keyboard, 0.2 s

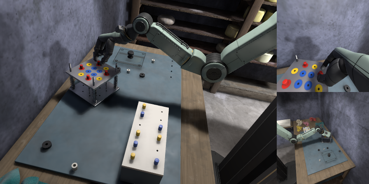R -124 469 737, -34 88 -32, -68 0 73, 9, tips 20 36 149, 21 76 150, 8 52 89, -14 49 79. Base. Camera 1493, 8 66 75, 99 -12 0

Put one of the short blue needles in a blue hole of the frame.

> d2 r17 s4
